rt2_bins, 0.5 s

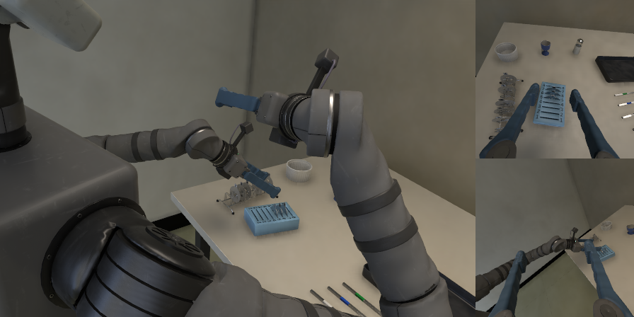R 421 -79 464, 49 82 -29, 75 -57 -34, 124. L 687 55 141, 68 -40 -61, -51 -86 0, 68. Camera -157 -492 732, 70 54 -46, 64 -77 7

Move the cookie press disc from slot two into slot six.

0 128 128 128 128 128 128 0 119 134 135 128 127 128 0
